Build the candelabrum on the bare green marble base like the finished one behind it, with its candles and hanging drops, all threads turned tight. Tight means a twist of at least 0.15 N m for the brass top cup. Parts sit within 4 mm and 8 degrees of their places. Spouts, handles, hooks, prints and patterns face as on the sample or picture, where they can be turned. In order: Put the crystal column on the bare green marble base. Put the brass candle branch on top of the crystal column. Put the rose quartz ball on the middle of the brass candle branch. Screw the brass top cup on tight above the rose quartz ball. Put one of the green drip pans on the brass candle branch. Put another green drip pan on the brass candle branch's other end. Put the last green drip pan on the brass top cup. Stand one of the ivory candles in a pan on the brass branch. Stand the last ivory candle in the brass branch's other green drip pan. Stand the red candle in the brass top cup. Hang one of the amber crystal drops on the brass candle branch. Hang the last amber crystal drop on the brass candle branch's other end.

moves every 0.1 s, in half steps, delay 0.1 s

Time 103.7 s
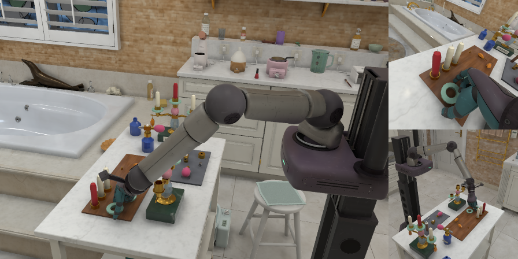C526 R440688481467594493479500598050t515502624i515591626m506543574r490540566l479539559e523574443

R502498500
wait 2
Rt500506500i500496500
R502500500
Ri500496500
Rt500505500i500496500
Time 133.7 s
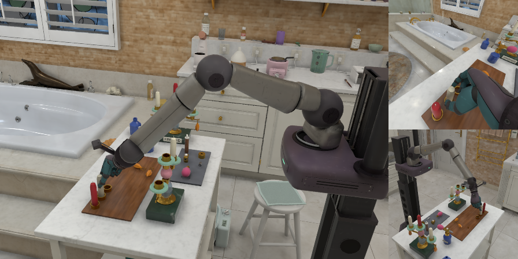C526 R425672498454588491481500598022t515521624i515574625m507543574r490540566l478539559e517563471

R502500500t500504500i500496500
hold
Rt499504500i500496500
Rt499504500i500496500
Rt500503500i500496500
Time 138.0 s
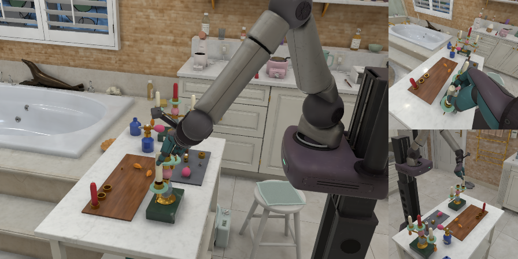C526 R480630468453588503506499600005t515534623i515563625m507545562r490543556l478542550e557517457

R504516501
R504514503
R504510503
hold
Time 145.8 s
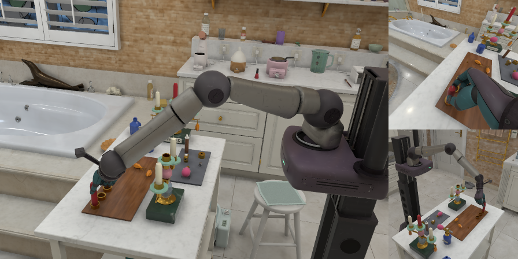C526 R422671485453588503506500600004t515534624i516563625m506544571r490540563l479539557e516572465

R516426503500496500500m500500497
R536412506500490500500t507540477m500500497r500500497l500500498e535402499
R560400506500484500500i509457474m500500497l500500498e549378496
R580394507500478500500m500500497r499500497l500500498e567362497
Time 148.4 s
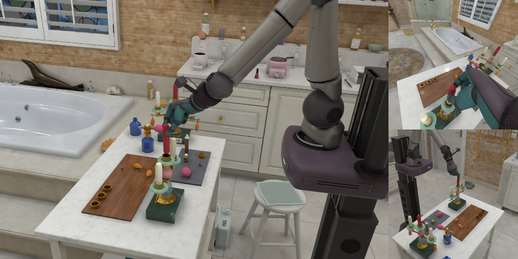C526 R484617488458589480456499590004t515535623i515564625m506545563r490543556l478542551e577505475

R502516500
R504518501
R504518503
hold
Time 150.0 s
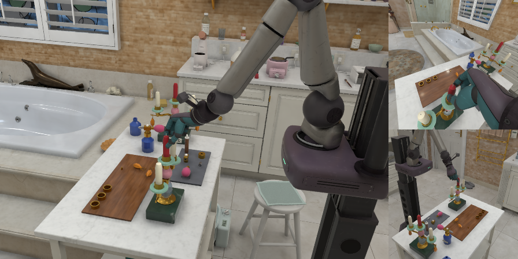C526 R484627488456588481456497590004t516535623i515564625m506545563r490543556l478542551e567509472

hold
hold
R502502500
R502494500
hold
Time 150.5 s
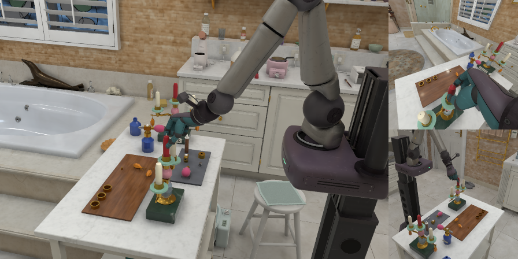C526 R484627488456588481456497590004t516535623i515564625m506545563r490543556l478542550e567509472

R502494500
hold
hold
hold
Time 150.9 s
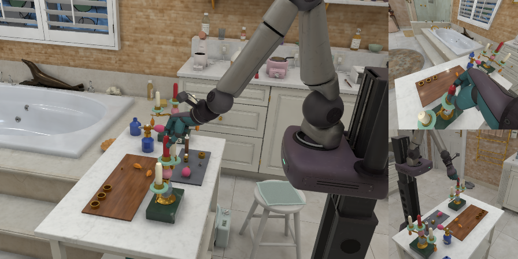C526 R484627488457588481456498590004t515535623i515564625m506545563r490543556l478542551e567509472

Rt504530486i507465483
R502498502t501511497i502487497
Rt500499500i500501500
R504496503t500497500i500504500
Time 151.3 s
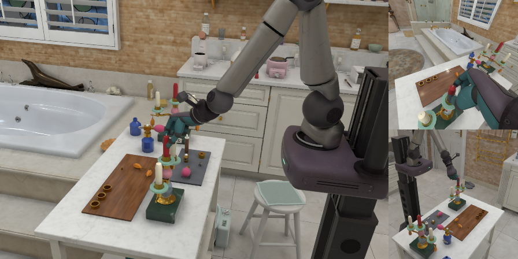C526 R484627488456588481456498590006t515534624i515565625m506545563r490543556l478542551e567509472

R511480506t500496500i500505500
R520460511t501487500i500511500m500499505r500498504l500498504
R527442521500496500500i500507500m500498507l500499503
R525438532500492498500t500492500i500502500m500498508r500498507l501498506
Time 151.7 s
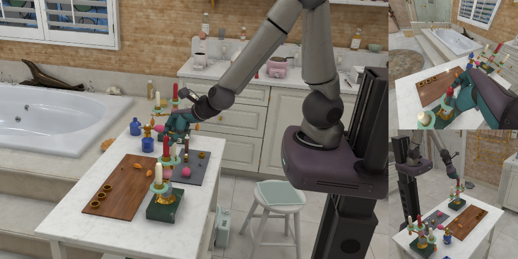C526 R486621489456588481455498589021t515523624i515575625m506543567r490542559l478540553e574506474

R506454552503486496500m500500506l501499503
R481478570503482496500m500501505l500500502
R463504581503478494500r500500502l500500502
R458522584503476494500r500500502
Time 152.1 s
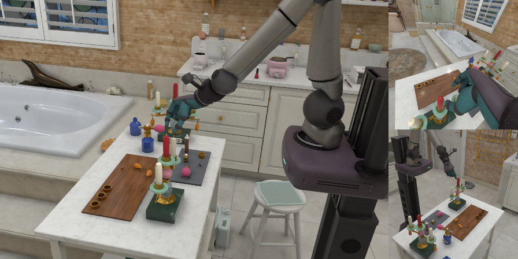C526 R485616497459589478448497586022t515521624i515573625m506543573r490541563l478540556e579504477

R461532581503474492500r500500502
R466540575503472494500r500500502l500500502e447522603
R467546570505470495500
R469552566505470495500r500499501l501500501
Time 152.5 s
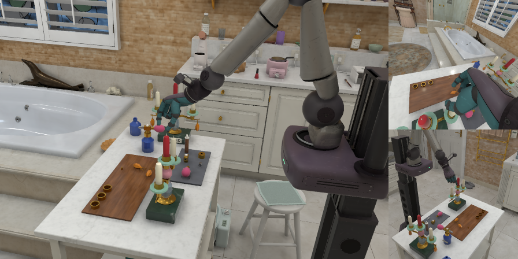C526 R478623512468591474434498575023t515521624i515573625m506543574r490541566l478539559e568508492

R467564566505466495500
R465582569507460493500
R464598571507454493500
R465610569509452493500
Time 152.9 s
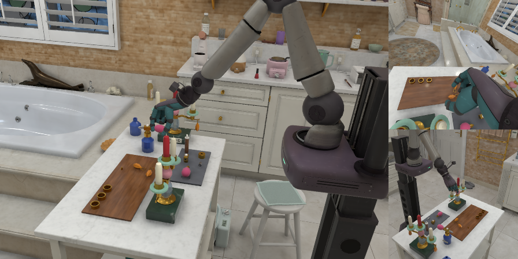C526 R473634521477593472421499562023t515521624i515573625m506543574r490540566l479539559e562515510

R467618564509452495500
R468624560511454496500
R471626556511458496500
R473624554511462498500
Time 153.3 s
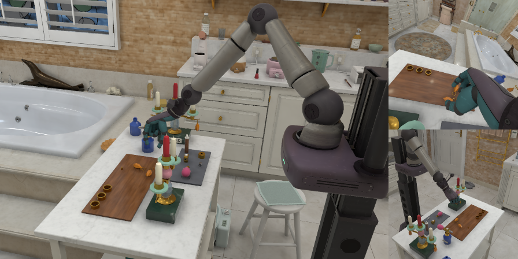C526 R467654532488595472407500538023t515521624i515573625m506543574r490540566l479539559e558535537

R479606545509470497500
R484582534506478499500
R491548519
R497524508502494500500
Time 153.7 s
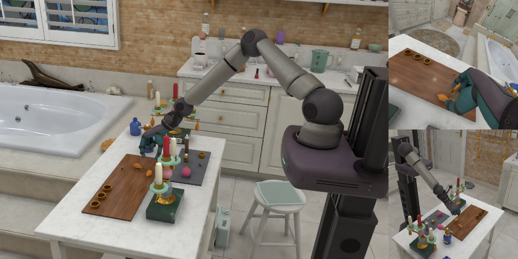C526 R464671540495597474402500521023t515521624i515573625m506543574r490540566l479539559e556557551

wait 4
R500498498
hold
R499498496
hold
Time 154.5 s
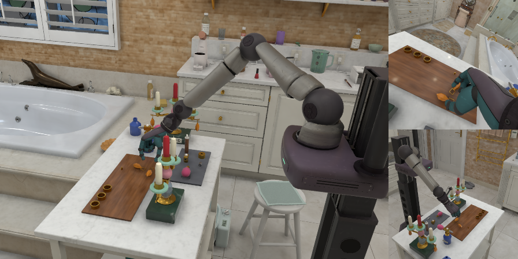C526 R463673540495597475402500520023t515521624i515573625m506543574r490540566l479539559e556562553

hold
hold
R503516494
R502534490
R501556484
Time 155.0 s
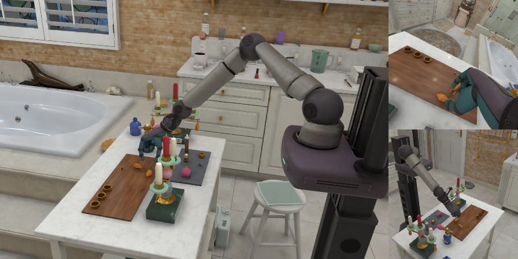C526 R463673540495597475402500520023t515521624i515573625m506543574r490540566l479539559e556562552

R499566482500502502500
R499560482
R500546486
R499526492
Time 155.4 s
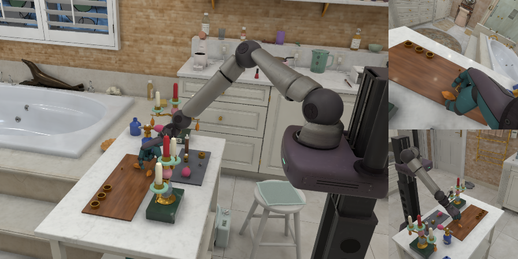C526 R462684537495597475402500520023t515521624i515573625m506543574r490540566l479539559e552569553

hold
hold
R502500498
hold
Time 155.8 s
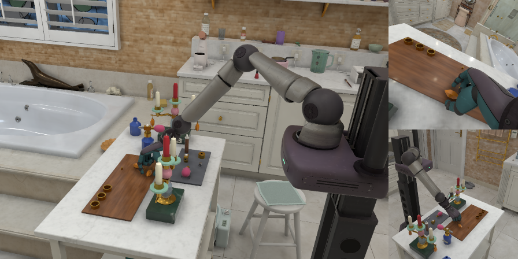C526 R462687536494597475402500521023t515521624i515573625m506543574r490540566l479539559e551572553

hold
hold
hold
hold
R504498501
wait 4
R500500498t500504500i500495500
hold
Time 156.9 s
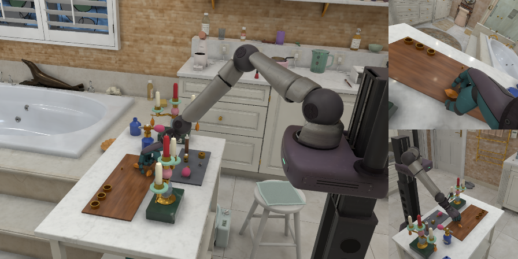C526 R463687537494597475402500521023t515521624i515573625m506543574r490540566l479539559e551572553

Rt500504500i500495500
R502500498t500504500i500495500
Ri500495500
Rt500503500i500495500
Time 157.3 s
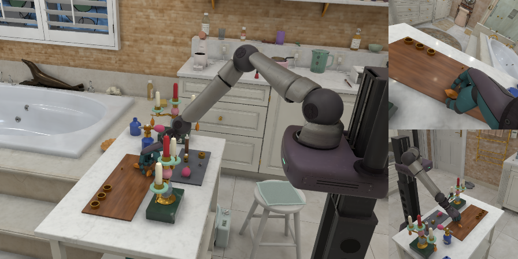C526 R462687537494597475402500521015t515525624i515568626m506543574r490540566l479539559e551572553

Rt500504500i500495500
Ri500494500
Rt500501500i500496500
Rt500503499i501495498r500500499
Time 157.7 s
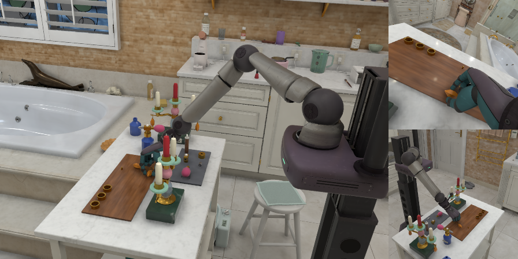C526 R462687537494597475402500521010t515528624i515562626m506544574r490540566l479539559e551572553

Rt500507498i501493497m500500497r500500497l500500497
R502496498t501508498
R502478498t501509498i501493498m500500497r500500497
R502454498504500503500m500500497r500500497l500500498
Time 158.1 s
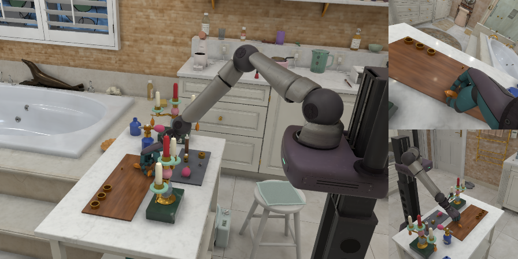C526 R463687536494597475402500521009t515528624i516561625m506544572r490540563l479539557e551571553

R503420492509500508500m500500497r500500497l501501498
R505394485518500513500m500500497r500500497l501501498
R507374469525500518500m500500497r500501497l500501498
R511366457531502521500
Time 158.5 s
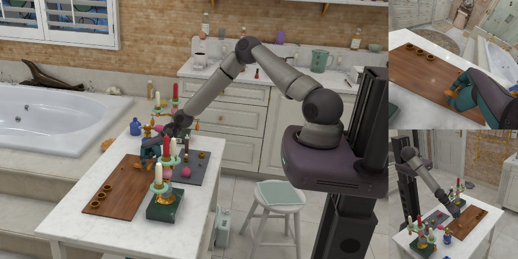C526 R463674535490598481402494521008t515529624i516560625m506544568r490540560l479540554e551555546

R511364445535504522500i501494499m500500497l500501498e478346357
R514364439537506524500e482356335
R512364435539508524500r500501499e492372324
R515364433541510525500e508390327
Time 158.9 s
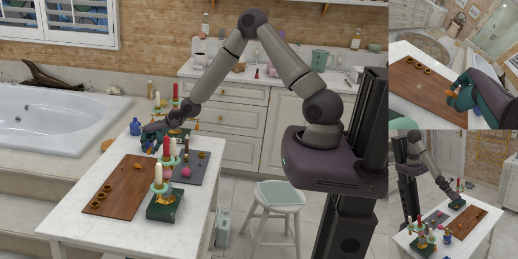C526 R464652527476597501405477520008t515529624i516560626m507544565r490541558l479541552e549530522

R513368429541512523500
R515374421541514521500
R515384409542516517500
R516394397542516513500
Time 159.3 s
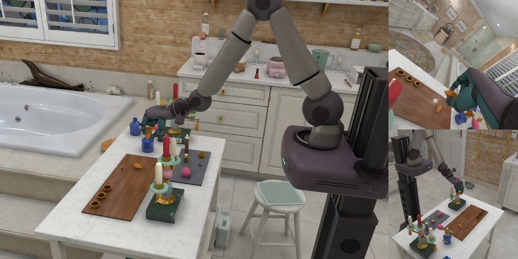C526 R465632518465591522410461519008t515529624i516560626m507544565r490541558l479541552e552519501

R518410385541518509500
R520426376540520504500
R520446365538522500500e510500414
R519464355537522494500
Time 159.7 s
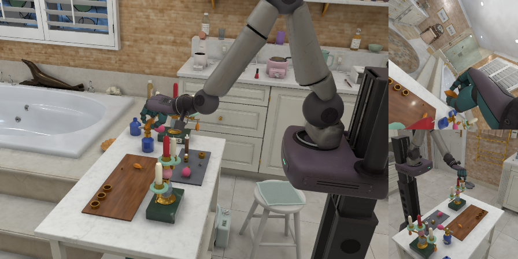C526 R467615501463581546415451517008t515529624i516560626m507544565r490541558l479541552e559512479

R520484351536522488500
R520502351535520481500
R521524356534520477500
R520546361533518473500
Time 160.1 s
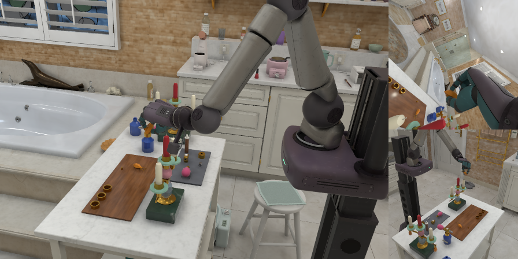C526 R471611474475569568414452517008t515529624i516560626m507544565r490541558l479541552e554518462

R518574377531518469500
R515598397530516466500
R510622423530514464500
R507634446528510462500
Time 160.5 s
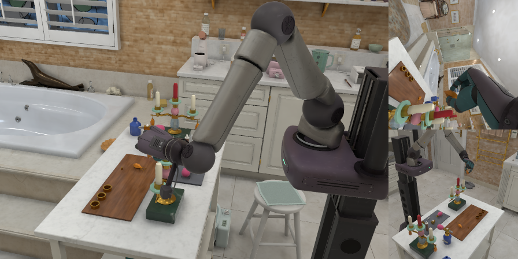C526 R474620456492559580409463518008t515529624i516560626m507544565r490541558l479541552e545529450

R503644468526508462500
R501646484524506461500
R501650496524506463500
R500648500522504467500
